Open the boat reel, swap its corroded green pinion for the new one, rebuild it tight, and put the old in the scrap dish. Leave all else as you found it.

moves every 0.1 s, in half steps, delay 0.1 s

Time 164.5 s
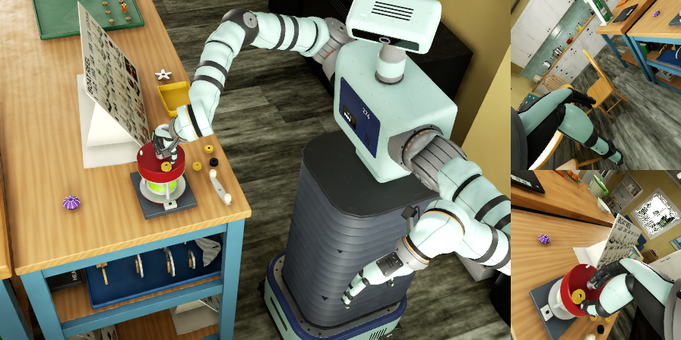C547 R467749493500600500434500576031t512518604i520561605m505562605e507690544 L574734395500600500591500541081t513510603i518411604m503410605e661723409

hold
hold
R501514502
R501532502
R500534504
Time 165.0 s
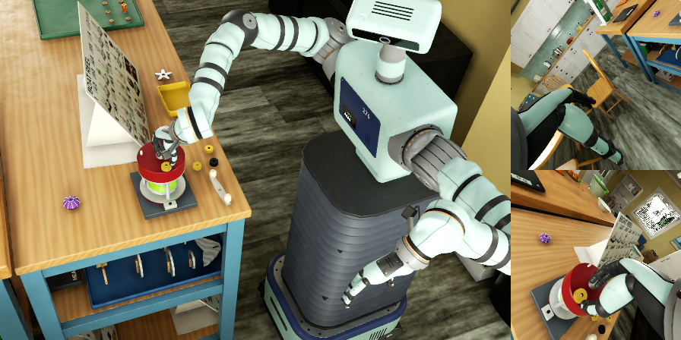C547 R467753492500600500434500576031t512518604i520561605m505562605e507692544 L574734395500600500591500541081t513510603i518411604m503410605e661723409

R500528504t500502500i500498500m500498500
R502518504t500504500i500496500m500495500
R502508504
R502502504t500503500i500496500m500495500
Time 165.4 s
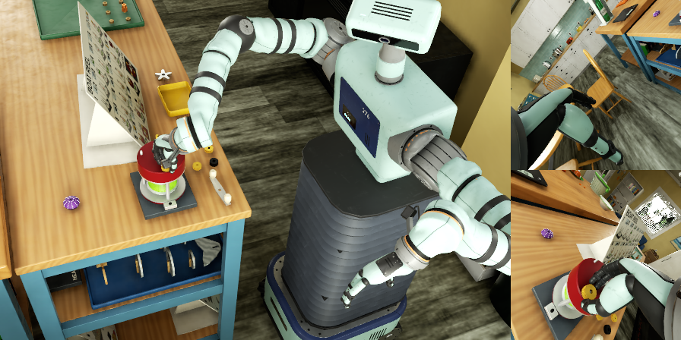C547 R467758493500600500434500576025t512520604i520558605m505558605e506694544 L574734395500600500591500541081t513510603i518411604m503410605e661723409

Rt500503500i500496500m500495500
Ri500496500
Rt500503500i500501500
Ri500498499
Rt501514496i499493498m500494497
R501496502500494500500t503524491i499487496m499488494
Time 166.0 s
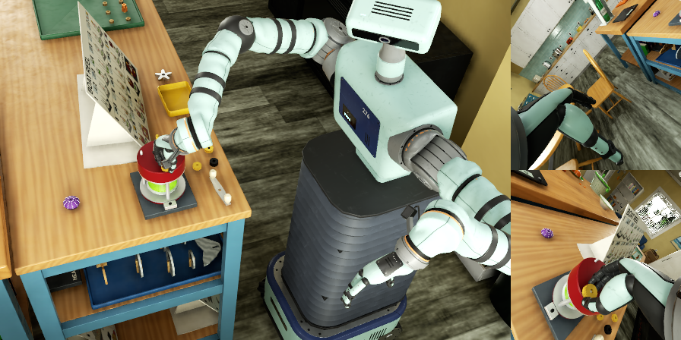C547 R467758493500600500434500576019t512523604i520556605m505554605e506694544 L574734395500600500591500541081t513510603i518411604m503410605e661723409

R501498502500462500500t505535482i498481493m499482491
R502496504500424500500t505536480i497480492m499481490
R502496504499400498500t505537479i496479491m500481490
R502496504499388498500t504534482i496481492m500482491
